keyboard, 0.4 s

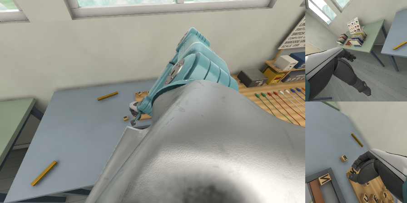R -92 600 385, 0 100 1, -60 -1 80, 17, tips 15 30 124, 23 62 125, 6 62 125. L -468 307 -234, 0 100 0, 94 0 -34, 96, tips 15 12 123, 21 -106 124, 4 -106 125. Base. Head -70 51. Camera 686, 0 77 63, 100 0 0

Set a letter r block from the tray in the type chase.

R> a2 f4 s99 q37 x15
